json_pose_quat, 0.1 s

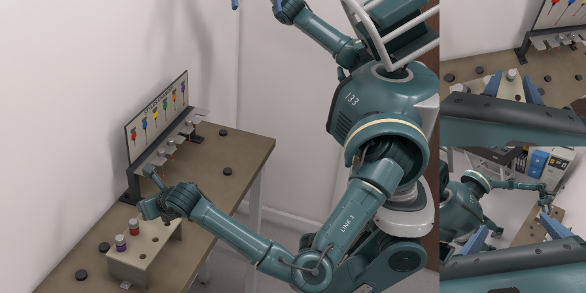R 378 -80 531, -21 77 -61, 89 41 21, 110. L 591 276 146, 55 -55 -63, -71 -70 0, 44. Base. Camera 285 1154 982, 12 -80 -59, -99 -15 1
{"right": {"position": [0.378, -0.080, 0.531], "rotation": [0.314, -0.444, -0.778, -0.314], "gripper": 0.110}, "left": {"position": [0.591, 0.276, 0.146], "rotation": [0.167, 0.833, -0.346, 0.397], "gripper": 0.044}, "base": [0.000, 0.000, 0.000]}

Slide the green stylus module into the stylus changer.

{"right": {"position": [0.377, -0.080, 0.532]}, "left": {"position": [0.595, 0.271, 0.139], "rotation": [0.166, 0.834, -0.346, 0.397]}}
